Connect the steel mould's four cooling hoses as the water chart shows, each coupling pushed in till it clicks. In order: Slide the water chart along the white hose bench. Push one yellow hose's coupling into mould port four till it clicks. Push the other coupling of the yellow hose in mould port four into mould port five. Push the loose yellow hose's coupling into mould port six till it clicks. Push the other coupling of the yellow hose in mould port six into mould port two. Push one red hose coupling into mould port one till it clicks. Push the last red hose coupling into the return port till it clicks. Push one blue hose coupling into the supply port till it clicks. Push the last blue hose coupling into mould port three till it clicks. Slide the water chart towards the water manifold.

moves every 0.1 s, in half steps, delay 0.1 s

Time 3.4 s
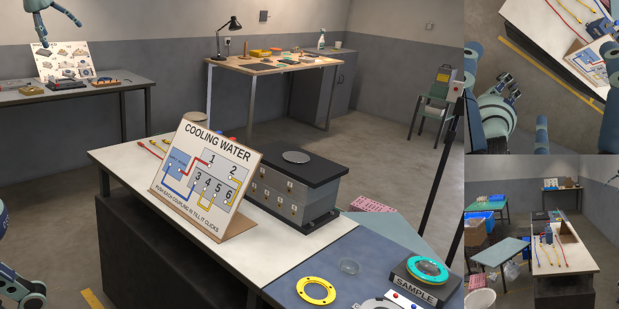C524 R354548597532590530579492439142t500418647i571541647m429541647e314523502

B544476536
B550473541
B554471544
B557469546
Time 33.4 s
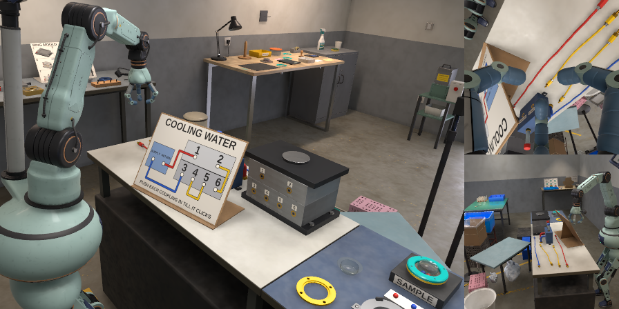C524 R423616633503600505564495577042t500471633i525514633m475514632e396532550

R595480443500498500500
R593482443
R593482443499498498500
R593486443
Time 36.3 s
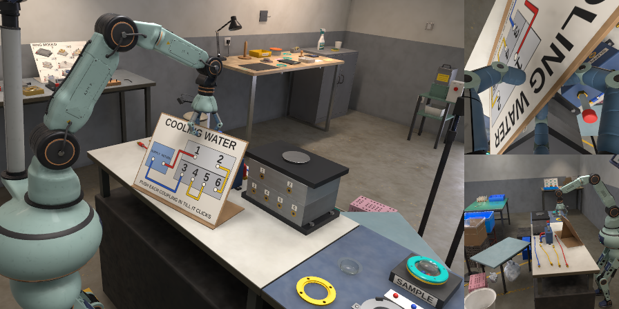C524 R481628587493599490561512579042t500471633i525514633m475514632e420538545

hold
Ri495498500m504498500
Rt500503500i496498500m504498500
Rt500503500i496497500m504498500
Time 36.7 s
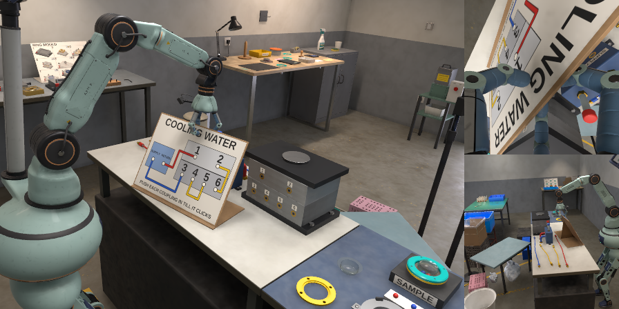C524 R481628587493599490561512579031t500477633i520512633m479512632e420538545

Rt500503500i496497500m504498500
Rt500503500i496497500m504498500
Rt500503500i495498500m504498500
Rt500504500i495498500m504498500
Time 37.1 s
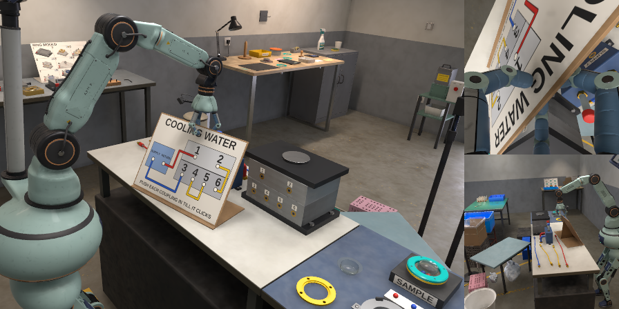C524 R481628587493599490561512579020t500481633i514508633m485509633e420538545

Rt500504500i495498500m504497500
Rt500504500i496497500m504497500
Rt500505500i496497500m504497500
Rt500505500i495497500m505498500
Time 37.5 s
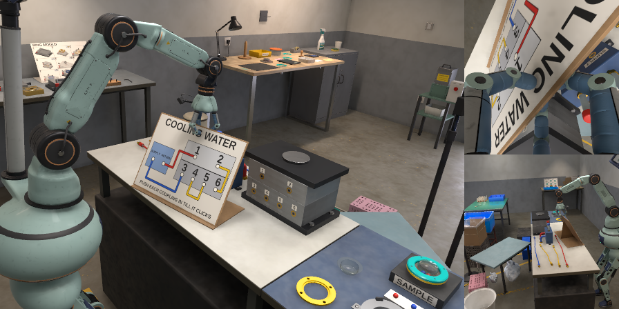C524 R481628587493599490561512579011t500485633i510506633m488506633e420538545

Rt500499500i495497500m505498500
Rt500499499i495496499m505497499
Ri495496498m505496499
Rt500505497i495496495m505497496
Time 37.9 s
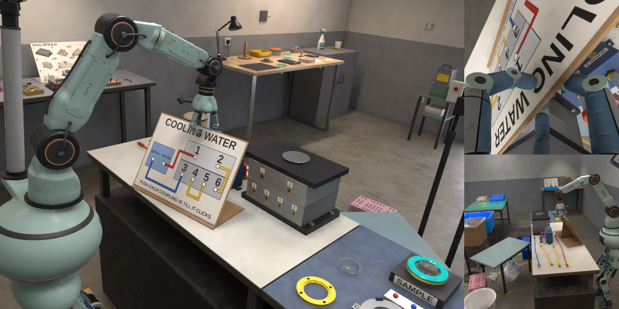C524 R481628587493599490561512579005t500484633i506504634m493504634e420538545

Rt500513492i485491486m514492487
Rt500519486i478487476m521488477
Rt500521484i476485472m523486474
hold
Ri477485473
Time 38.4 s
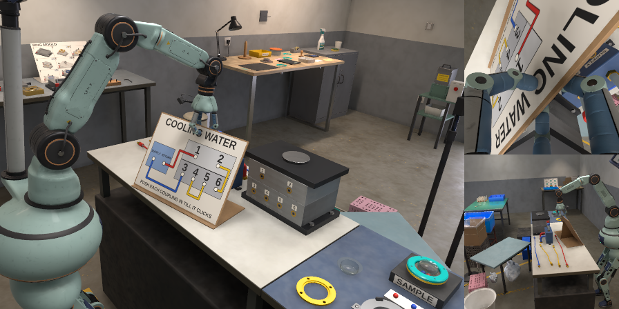C524 R481628587493599490561512578002t500487632i505504632m494505632e420538545

hold
hold
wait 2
R486500513
R469500525
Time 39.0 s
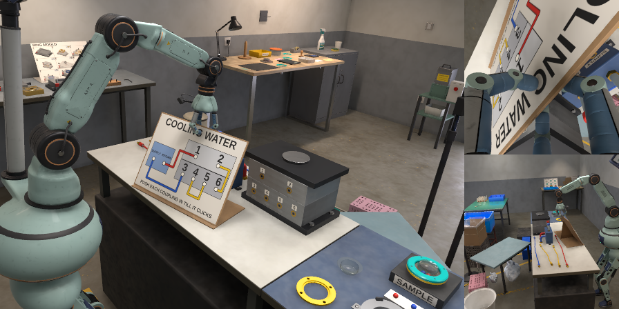C524 R480628588493599490561513578002t500487632i505504632m494505632e419538545

R451500537502502499500
R438500548502504500500
R432500555502504500500
R430500559502504499500
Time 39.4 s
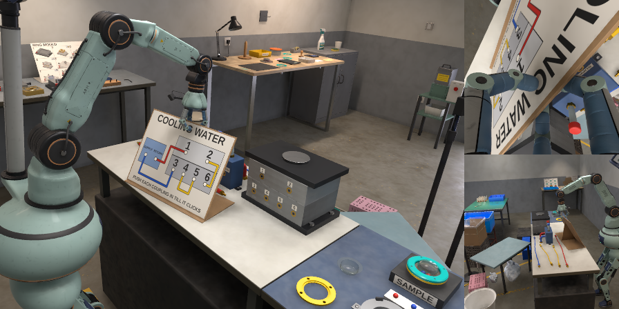C524 R468628598492599490562513577002t500487632i505504632m494505632e414536548

R427500560
R426502558502504500500
R426502558
R428500558502504500500
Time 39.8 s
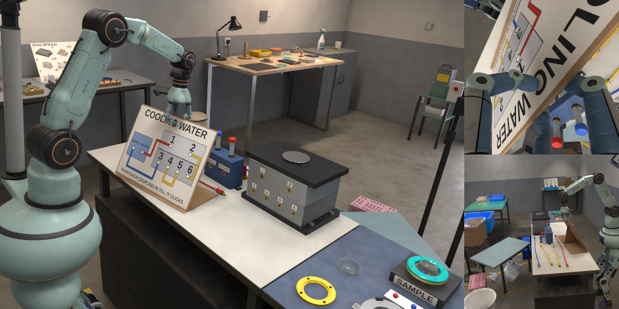C524 R451628611492599490564513576002t500488631i505505632m494505632e409536552

R428500558
R427500560502502499500
R427500562502504499500
R427502560
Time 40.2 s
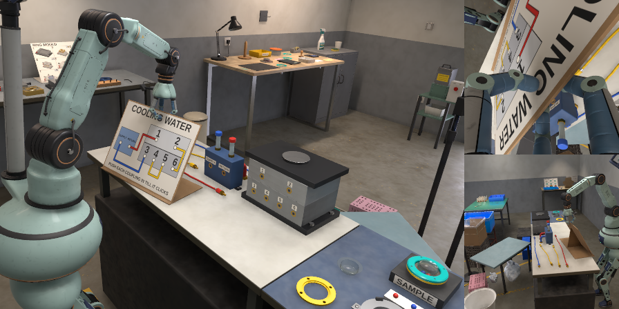C524 R435628624492599490566513574002t500488631i505505632m495505632e404537557

R428502558502504500500
R426500558502506500500
R425500560
R427502560504504499500
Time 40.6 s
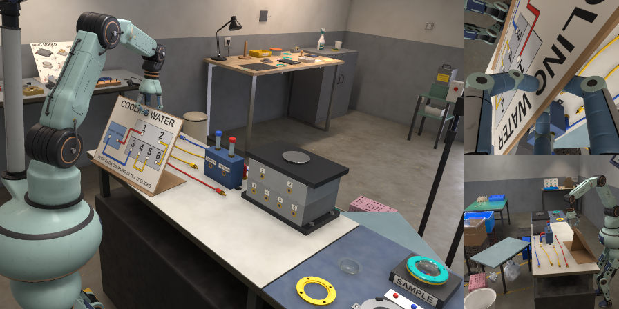C524 R417628639492599490568513572002t500488631i505505632m495505632e400540565

R427502560502504499500
R427500560502504499500
R427502560502504499500
R428502558502504500500
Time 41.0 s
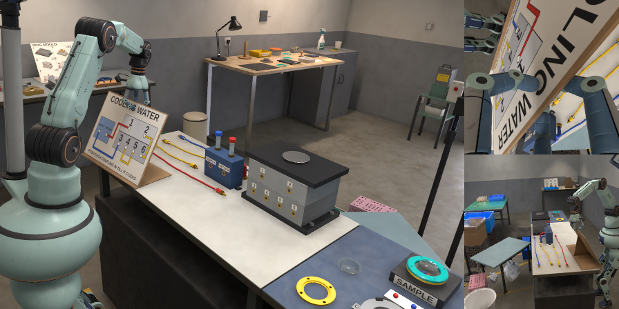C524 R401628652492599490570513570002t500488631i505505632m494505632e394546573

R431502555502504500500
R441504547502504499500
R458508535
R474510522
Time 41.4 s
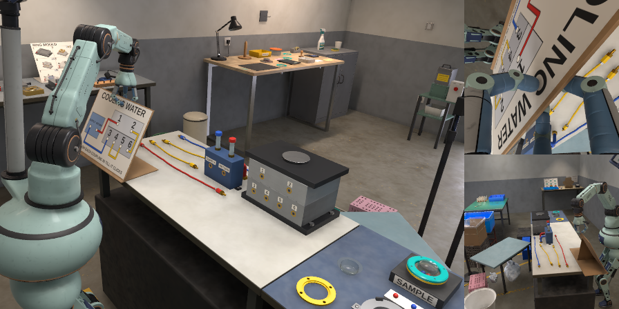C524 R390628660492599490571513569002t500488631i505505632m494505632e389552581

R487508509
R497506503502502499500
hold
hold
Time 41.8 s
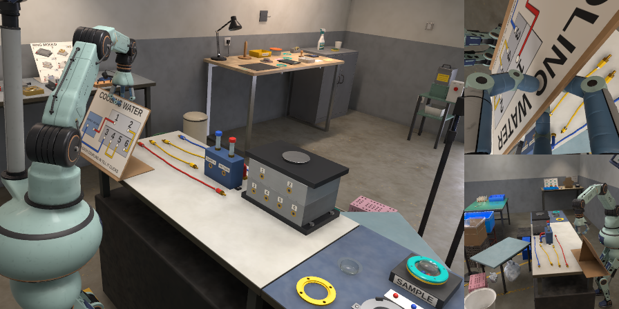C524 R388628661491599491571513569002t500488631i505505632m494506632e389553582

R500506498500500498500t500516489i479486477m520486478
R500504498t500505496i493494489m507494490
R500504498500500498500t500492501i511504499m490503499
R502504499t500487502i517508500m483507500
R502500500502500499500t500485504i519509501m484507502
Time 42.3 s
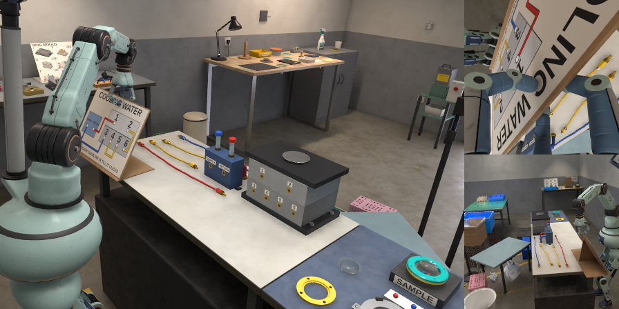C524 R388629661492599490571513569016t500481631i512508631m488508631e388553582

R504494501504500499500t500492501i512506501m488506502
R506490501509500498500t500498500i504502501m495502501
R506484501513500499500m499501501
R505476503517500498500
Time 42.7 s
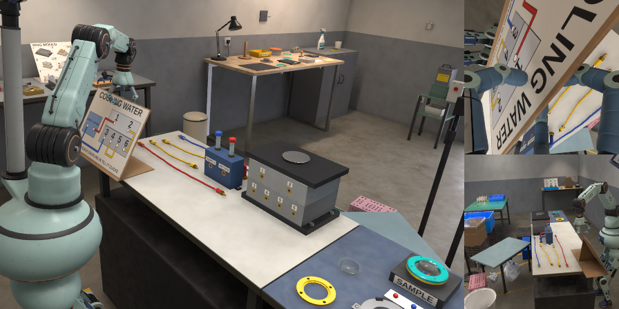C524 R389626662493600498571507570037t500474633i523513633m477513633e389550579

R505470503521500497500m501500500
R504462501523500498500
R506460500521500499500
R518470494513498499500
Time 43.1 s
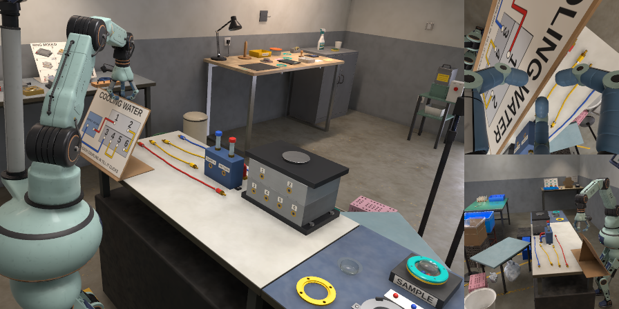C524 R391618662494599514571494570037t500474633i523513633m478513633e389542570

R532480489502498499500
R551482484495498497500
R569478478493498494500
R587478474491496494500
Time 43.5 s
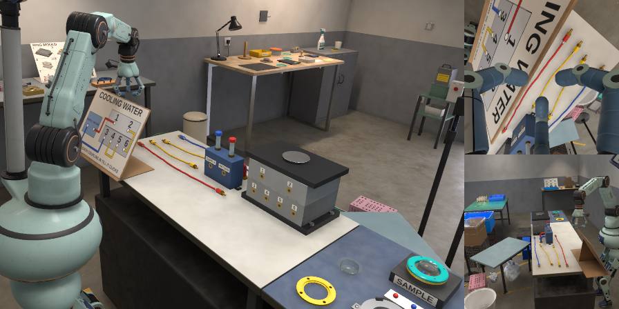C524 R403614658497599511570494572036t500474633i523513633m478513633e392540567

R601486474490496491500
R607508484488496491500
R602528495488496491500
R596552504488496489500
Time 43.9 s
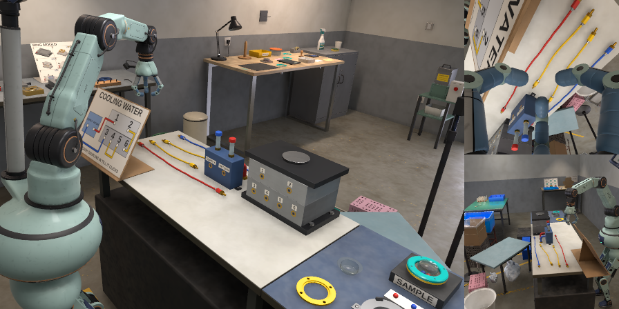C524 R426617655503600502567496574036t500474633i523513633m478513633e400544570

R585570505488496489500
R581580500490496489500
R578584493492496492500
R573584488492496492500
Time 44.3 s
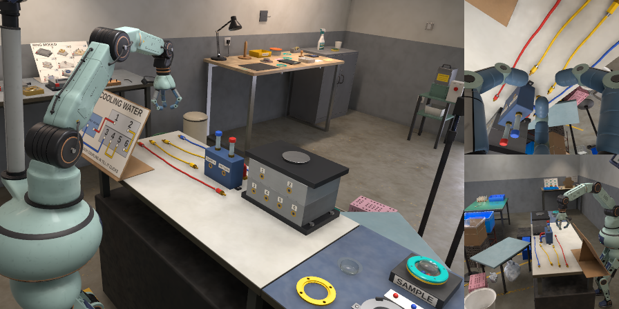C524 R445634654509599495564498577036t500474633i523513633m478513633e407554578

R572586485492496492500
R568584482494496492500
R569586480494496492500
R569586478494498492500
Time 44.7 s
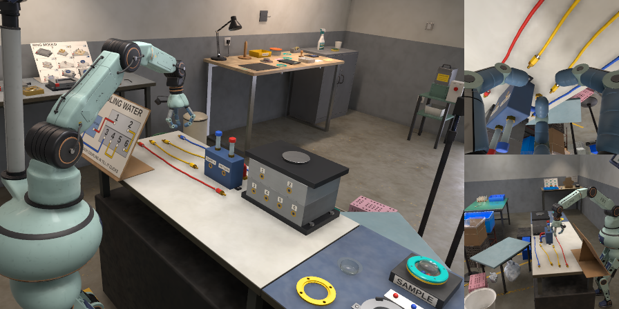C524 R458651651514599490562499578036t500474633i523513633m478513633e415563582

R567582480494498492500
R560574482496496493500
R549562486497496495500
R536546488497498495500
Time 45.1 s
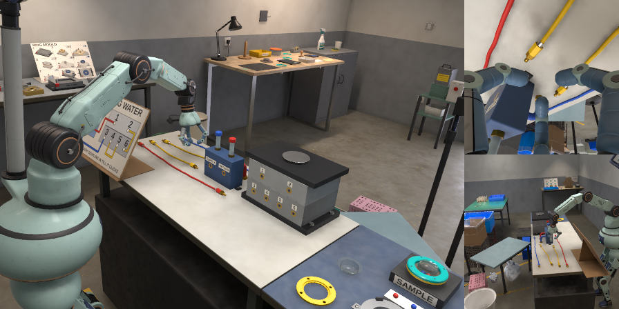C524 R472667647518597486560500580036t500474633i523513633m478513633e422573585

R524530494
R511516497499500498500
hold
hold
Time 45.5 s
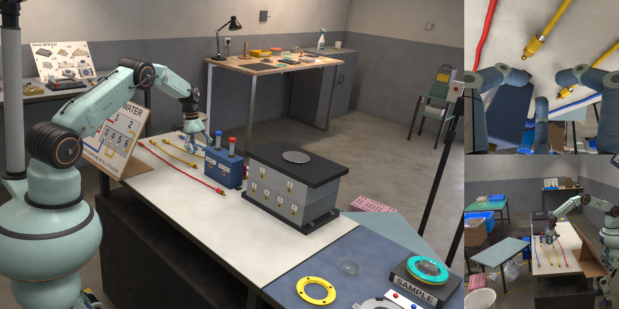C524 R475671646520597485560500580036t500474633i523513633m478513633e423576586

hold
R492514500500506500500
R481530501500514500500
R475544502502520500500
R472548503502522500500
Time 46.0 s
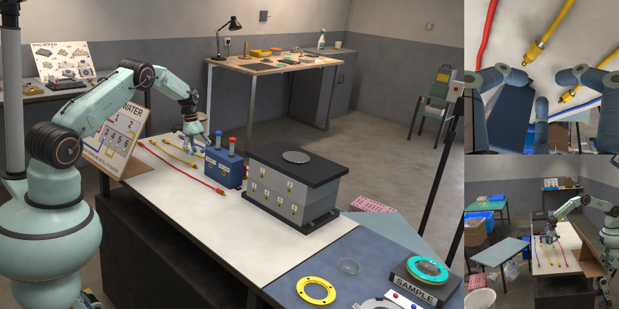C524 R472676646519597484566500575036t500474633i523513633m478513633e423579588

R479546501500516500500
R490540499
R498532500
R500528500
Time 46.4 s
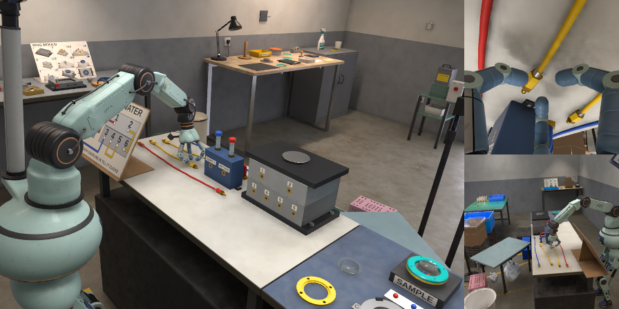C524 R469685646517597482573500569036t500474633i523513633m478513633e422584590

R500516500
hold
hold
hold
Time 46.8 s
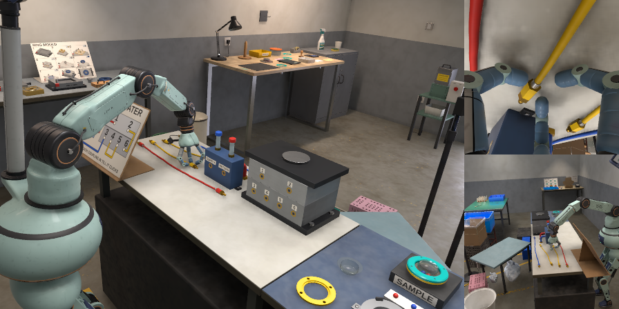C524 R469688646517597483573499569036t500474633i522513632m478513633e423585590

R500504500t500505500i497497501m504497500
R500506500
R500506498i497498501m504497500
Rt500503500i497498501m505497500
Rt500503500i497498501
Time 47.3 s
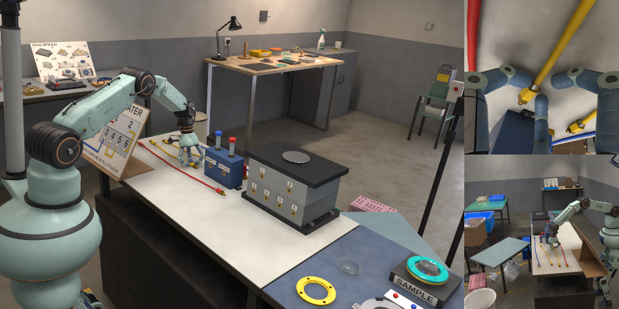C524 R469688646517597483573499569025t500479633i517510631m482510633e423585590

R500504498t500498500m505498500
Ri497498502m505497500
Rm500500499
Ri497498501
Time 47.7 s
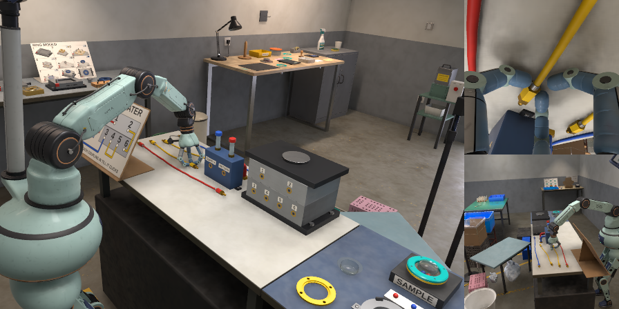C524 R469688646517597483573499569019t500477633i512507632m487508632e423585590

Ri497498501m498501500
Ri497498501
Ri497498501
Ri497498501
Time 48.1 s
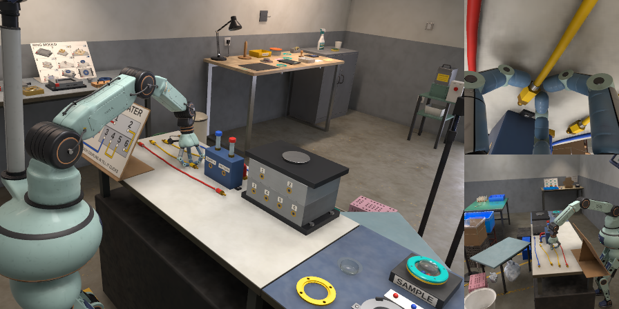C524 R469689646517597483573499569017t500477633i508505632m485509633e423585590

Ri497498501
Ri497498501
Ri496498501
Ri496497500
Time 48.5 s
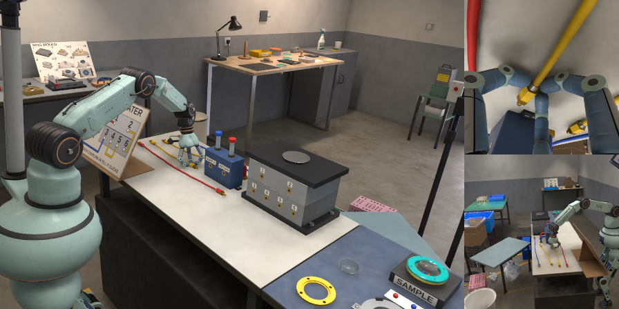C524 R469689646517597483573500569014t500477633i504503633m485509633e423585590

Ri496497500
Rt500510496i492495492m510494493
Rt500518490i484491482m519489484
Rt500523485i479487473m524486477
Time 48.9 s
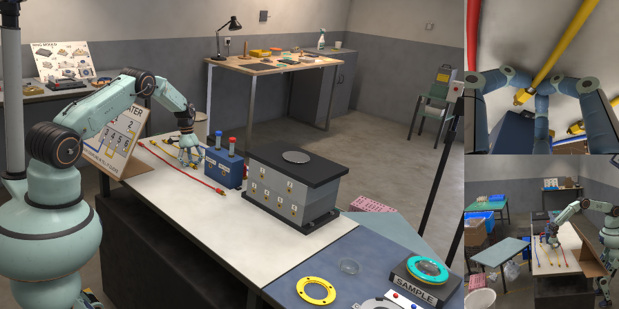C524 R469689646517597482573500569005t500482631i500502631m490506629e423585590

Rt500520487i479487475m521488481
hold
Rt500520487i479486476m521487481
R500498500i478485475m521487480
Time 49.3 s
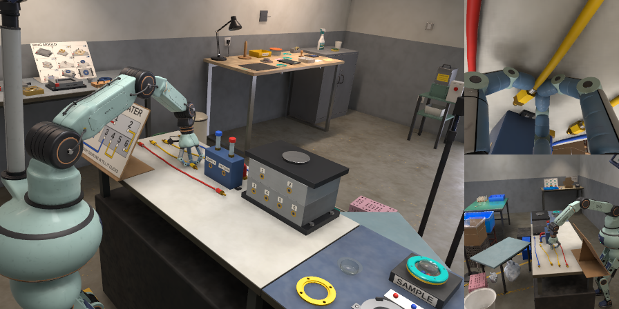C524 R469689646517597483573500569005t500483632i501502631m491507631e423585590

R500490500t500520486m521486479
R500482500t500521486i477485474
R498474500500498500500i477485473m522486478
R499464498500496500500
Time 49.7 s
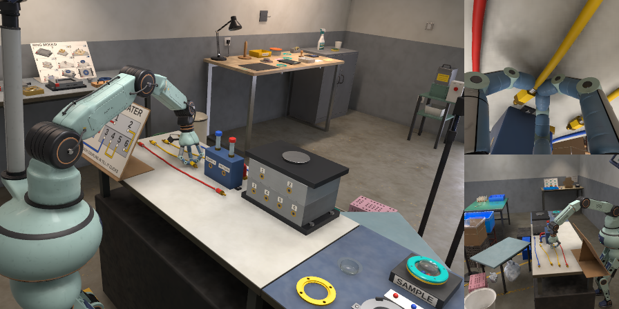C524 R469685646517597483572500569005t500483632i500503632m491507631e422583590

R496448491497500497500t500521485
R493436478493508496500i476484472
R488420466491516496500
R484408457489520493500
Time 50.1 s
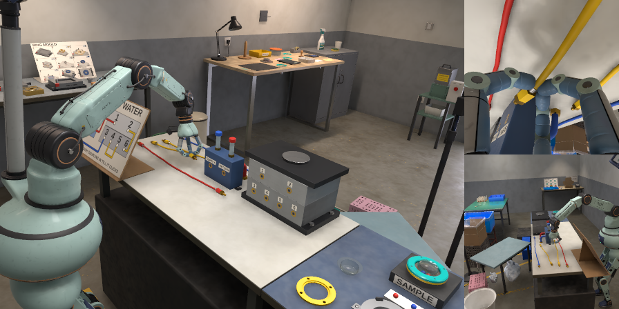C524 R467669640519595477577500564005t500483632i500503632m491507631e420573586

R483402452485524492500
R484400450485526494500
R484398450485526494500m522485477
R484398450483524494500
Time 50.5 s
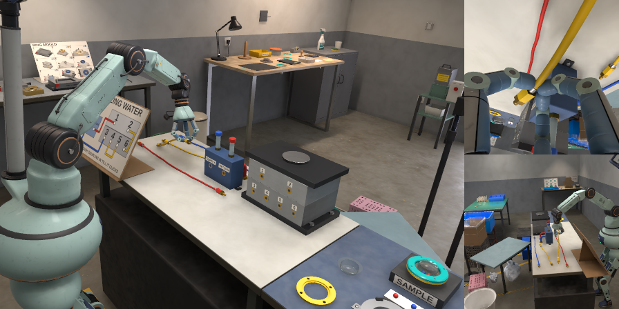C524 R463649630519592466586501550005t500483632i500503632m492507631e415560579

R484398450483526496500
R486398451483526496500
R488400450484524498500
R493398445484522498500
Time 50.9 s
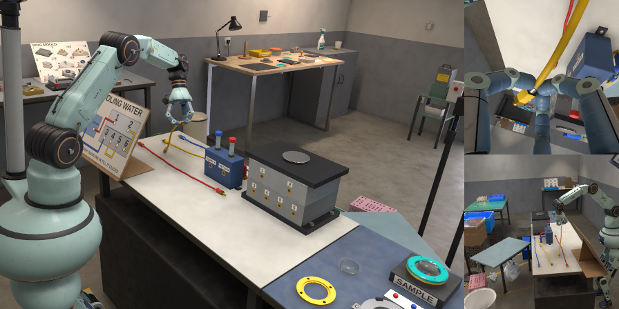C524 R459624617513586451595503532004t500483632i500503632m492507632e413552573

R508404436482520498500
R526414430484514498500
R543428426486506499500
R557440422488500499500t500521485
